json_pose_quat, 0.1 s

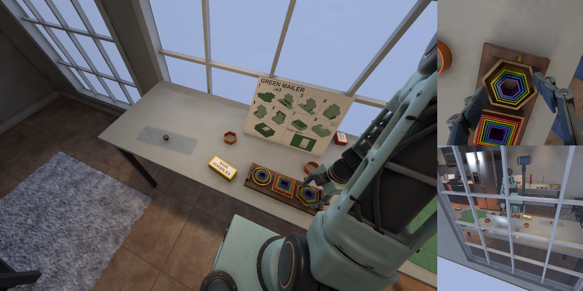R 337 -91 60, 0 1 -100, -88 -48 0, 82. Base. Camera -14 165 710, 52 24 -82, 41 -91 0
{"arm": {"position": [0.337, -0.091, 0.060], "rotation": [0.004, -0.860, 0.510, 0.005], "gripper": 0.082}, "base": [0.000, 0.000, 0.000]}

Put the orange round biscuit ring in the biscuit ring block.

{"arm": {"position": [0.339, -0.091, 0.074]}}
